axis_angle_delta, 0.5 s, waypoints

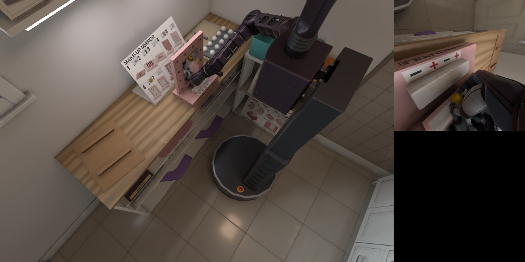R 505 -35 874, 75 -24 -62, -1 93 -38, 10, tips 14 23 104, 13 54 104, 6 37 59, -8 34 53, -18 33 48. Base. Camera -23 556 1817, 29 -32 -90, -79 -61 -4

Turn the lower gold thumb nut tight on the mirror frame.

position: -0.1 -0.1 0.2; rotation: 1.00 0.01 0.01 46.2; gripper: 0.0; thumb: 0.1 2.0 -0.8; index: 0.3 -1.8 -0.7; middle: 0.0 0.0 -0.5; ring: 0.0 0.0 -0.3; little: 0.0 0.0 -0.2
base: 0.0 0.0 0.0
